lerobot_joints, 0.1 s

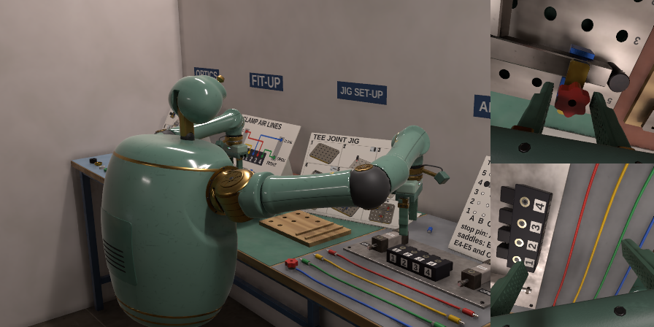R joints 128 69 -109 96 -120 118 -131, 480 -425 172, 0 -1 -100, -89 -45 1, 110. L joints 95 55 -75 67 126 -123 -126, 569 457 113, 0 0 -100, -1 100 0, 44. Torso joints 272. Base. Camera -697 -1320 707, 58 78 -25, 80 -60 -4
{"right_j1.pos": 127.7, "right_j2.pos": 69.1, "right_j3.pos": -108.9, "right_j4.pos": 96.2, "right_j5.pos": -120.0, "right_j6.pos": 118.4, "right_j7.pos": -130.7, "right_grip.pos": 100, "left_j1.pos": 95.0, "left_j2.pos": 55.3, "left_j3.pos": -74.6, "left_j4.pos": 67.2, "left_j5.pos": 125.6, "left_j6.pos": -123.2, "left_j7.pos": -126.0, "left_grip.pos": 40, "t1.pos": 272.4, "forward.pos": 0.0, "left.pos": 0.0, "turn_left.pos": 0.0}

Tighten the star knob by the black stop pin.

{"right_j1.pos": 127.7, "right_j2.pos": 69.1, "right_j3.pos": -108.9, "right_j4.pos": 96.2, "right_j5.pos": -120.0, "right_j6.pos": 118.4, "right_j7.pos": -130.6, "right_grip.pos": 100, "left_j1.pos": 97.1, "left_j2.pos": 56.0, "left_j3.pos": -78.3, "left_j4.pos": 67.9, "left_j5.pos": 126.1, "left_j6.pos": -120.5, "left_j7.pos": -99.5, "left_grip.pos": 40, "t1.pos": 272.5, "forward.pos": 0.0, "left.pos": 0.0, "turn_left.pos": 0.0}
